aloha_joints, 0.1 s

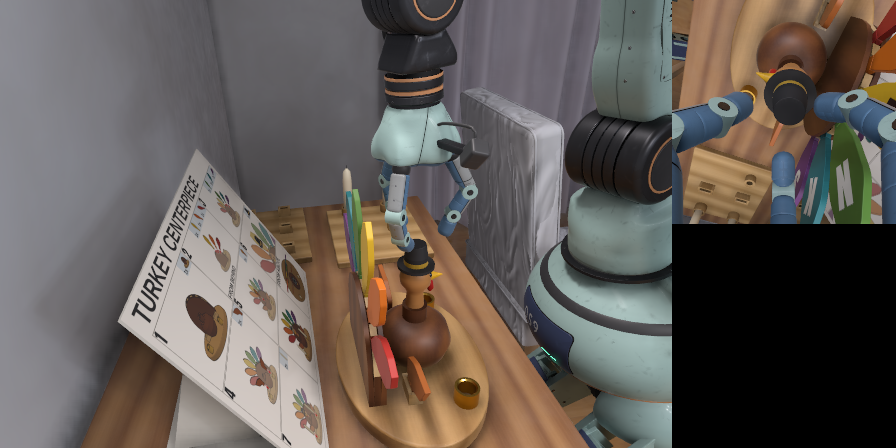R joints -19 -9 121 -2 61 27, 293 101 221, -5 0 -100, 99 -13 -5, 48, tips 0 -32 147, 27 16 146, -29 16 146. Torso joints 202. Base. Camera 427 559 481, -7 -88 -47, -99 11 -6
[-0.326, -0.160, 2.107, -0.043, 1.069, 0.478, 0.34, 0.000, -0.032, 0.147, 0.027, 0.016, 0.146, -0.029, 0.016, 0.146, 0.202, 0.000, 0.000, 0.000]

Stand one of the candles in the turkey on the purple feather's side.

[-0.233, -0.205, 2.078, -0.028, 1.140, 0.394, 0.34, 0.000, -0.032, 0.147, 0.028, 0.016, 0.147, -0.027, 0.016, 0.146, 0.202, 0.000, 0.000, 0.000]
